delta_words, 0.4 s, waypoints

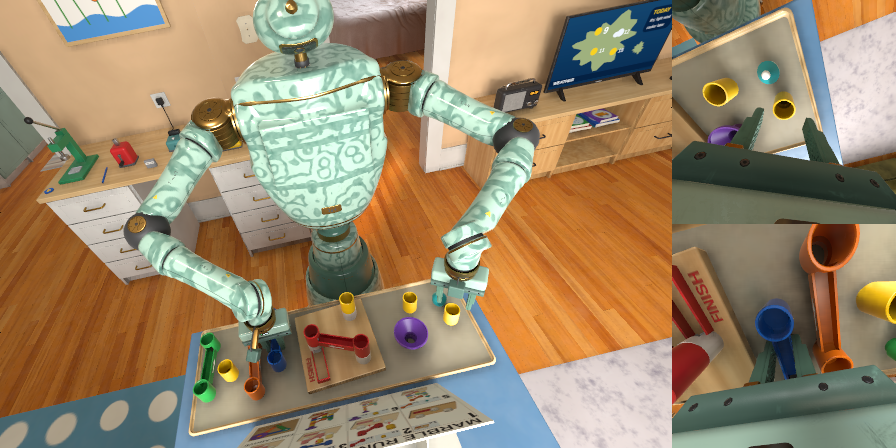R -255 774 385, -1 100 0, -98 -1 -21, 23. L 190 712 441, 1 100 1, 92 -1 -39, 55. Base. Camera 814, -9 69 72, 99 13 0

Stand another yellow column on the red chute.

R right 18 up 76 away 3 ccw 20 close 23
